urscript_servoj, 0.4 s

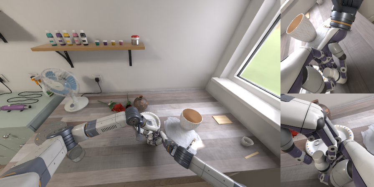R joints 11 43 -53 118 3 -33 101, 442 -40 45, 11 78 -62, 99 -15 -1, 27, tips 15 24 125, 21 66 126, 3 66 125, -13 59 121, -28 61 109. L joints 50 27 -70 108 60 -63 -5, 441 -35 90, 0 1 -100, -24 97 1, 32, tips 15 -23 124, 23 -70 125, 6 -70 126, -10 -40 66, -21 -39 59. Torso joints 686. Base. Head 4 38. Camera 136 7 661, 79 6 -62, 8 -100 0
servoj([0.1902, 0.7517, -0.9251, 2.0538, 0.0538, -0.5741, 1.7688]) # right
rq_move(184) # right
set_thumb([0.015, 0.024, 0.125]) # right
set_index([0.021, 0.066, 0.126]) # right
set_middle([0.003, 0.066, 0.125]) # right
set_ring([-0.013, 0.059, 0.121]) # right
set_little([-0.028, 0.061, 0.109]) # right
servoj([0.8748, 0.4737, -1.2141, 1.8819, 1.0416, -1.1061, -0.0918]) # left
rq_move(170) # left
set_thumb([0.015, -0.023, 0.124]) # left
set_index([0.023, -0.070, 0.125]) # left
set_middle([0.006, -0.070, 0.126]) # left
set_ring([-0.010, -0.040, 0.066]) # left
set_little([-0.021, -0.039, 0.059]) # left
set_torso([0.686])
set_base([0.000, 0.000, 0.0000])
set_head([0.0756, 0.6628])

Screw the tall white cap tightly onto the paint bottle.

servoj([0.1905, 0.7512, -0.9253, 2.0536, 0.0551, -0.5740, 1.7693]) # right
rq_move(224) # right
set_thumb([0.016, 0.049, 0.117]) # right
set_index([0.020, 0.051, 0.121]) # right
set_middle([0.003, 0.060, 0.123]) # right
set_ring([-0.013, 0.058, 0.121]) # right
servoj([0.6863, 0.3322, -1.1643, 2.0393, 0.3025, -1.5214, 0.8611]) # left
set_thumb([0.015, -0.023, 0.125]) # left
set_ring([-0.010, -0.040, 0.065]) # left
